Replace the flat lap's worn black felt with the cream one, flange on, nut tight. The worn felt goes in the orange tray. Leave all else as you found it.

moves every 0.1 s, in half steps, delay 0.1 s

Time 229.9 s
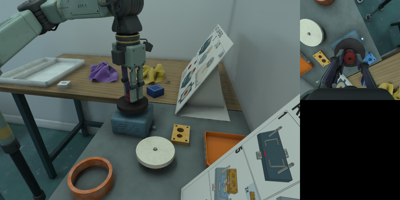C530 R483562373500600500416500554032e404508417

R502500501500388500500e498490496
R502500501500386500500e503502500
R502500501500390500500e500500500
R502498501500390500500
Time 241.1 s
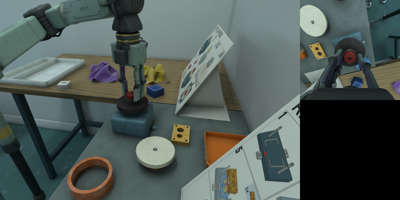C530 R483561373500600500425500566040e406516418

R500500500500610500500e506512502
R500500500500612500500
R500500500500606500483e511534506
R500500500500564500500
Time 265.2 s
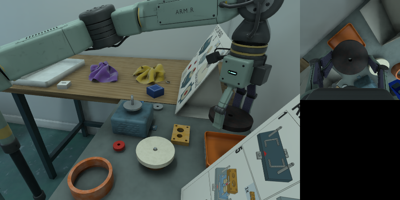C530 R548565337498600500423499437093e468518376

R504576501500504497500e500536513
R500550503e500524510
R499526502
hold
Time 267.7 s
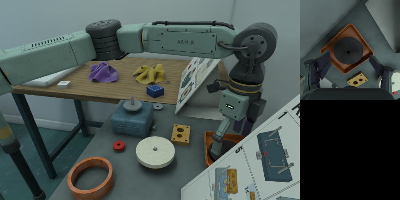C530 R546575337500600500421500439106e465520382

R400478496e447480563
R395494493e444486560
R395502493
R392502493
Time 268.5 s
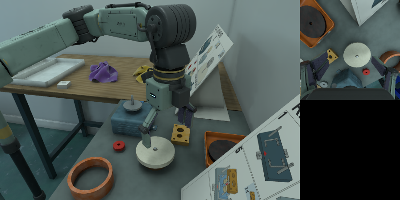C530 R503571335501600501421501439114e442516403

R484518498
hold
hold
hold
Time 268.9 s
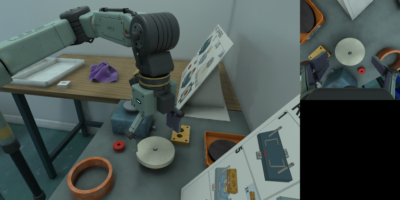C530 R500574335500600500421500439114e442517404

R500518500
R500534500
R501540498
R501534498
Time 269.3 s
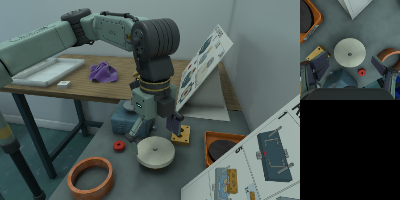C530 R500579335500600500421500439114e443520404

R498528499
R500522500
R500514500
R500506500
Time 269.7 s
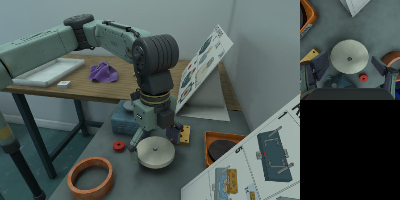C530 R500584335500600500421500439114e443523405

hold
R500500500500500500479
R500500500e497490500
Re497490500
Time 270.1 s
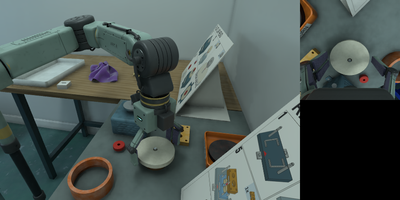C530 R500585335500600500421500439110e443522405

hold
hold
hold
hold
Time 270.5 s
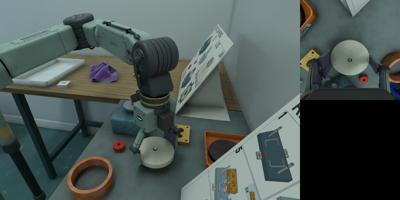C530 R500585335500600500421500439096e443522405

hold
R500480500
R500456500
R500430500
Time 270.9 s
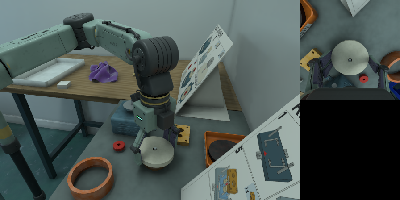C530 R500582335500600500421500439094e442520404

R499412504e491460496
R494406518e479454501
R484410538e463462512
R472438564e443482529
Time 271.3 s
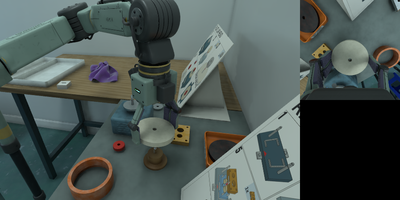C530 R499563337500600500421500439094e438511405

R462468587e426502541
R456488597e416512544
R456496597e414516540
R456502597e416518534
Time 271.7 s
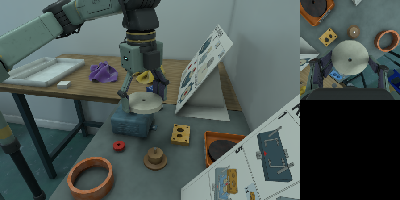C530 R491556356501600500421500439094e420513414

R458504594e412504526
R472514564e434484510
R485524536e461490505
R495518514e486498502
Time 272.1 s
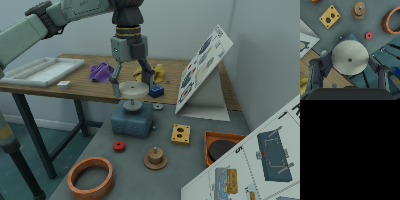C530 R483559372500600500421500439094e406513418

R499508504
hold
hold
R500506500
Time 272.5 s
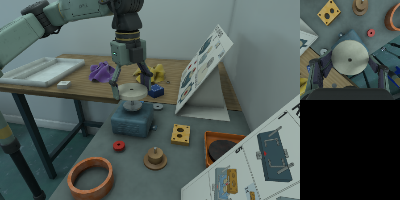C530 R483560373500600500421500439094e406513418

R500516503
R500522503
R500524500
R500530500
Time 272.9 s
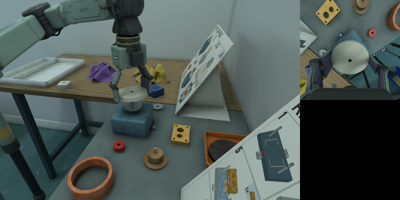C530 R483564373500600500421500439094e406515418

R502538501
R500532503e498510503
R502522501
R502516501
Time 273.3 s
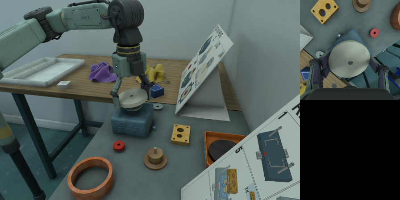C530 R483570373500600500421500439094e406518419

hold
hold
hold
R503502500500500500503
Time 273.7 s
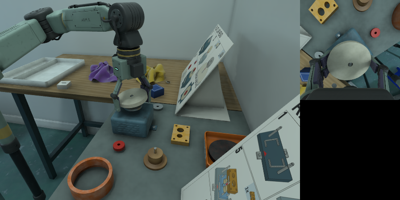C530 R483571373500600500421500439093e406518419

hold
R502502501501500498506
hold
hold
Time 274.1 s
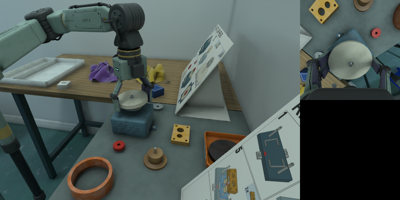C530 R483571374500600500421500439100e406518419

hold
R500500500500500500509
hold
hold
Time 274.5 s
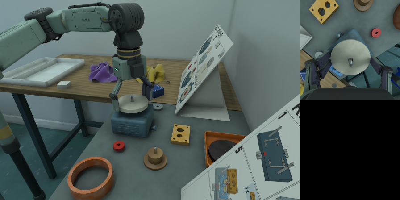C530 R483571373500600500421500439109e405518419

hold
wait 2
R501478498
R503454502500496500460
R514436518500484500460e502466491
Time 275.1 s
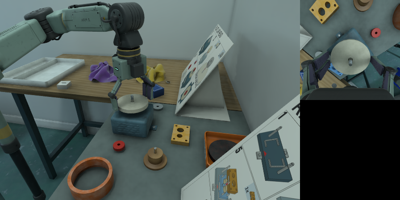C530 R483568373500600500421500438109e406516419

R529432537500472500460e507460488
R547454561500464500460e517472488
R560482576500462500460e526490492
R567504584500462500500e533500493
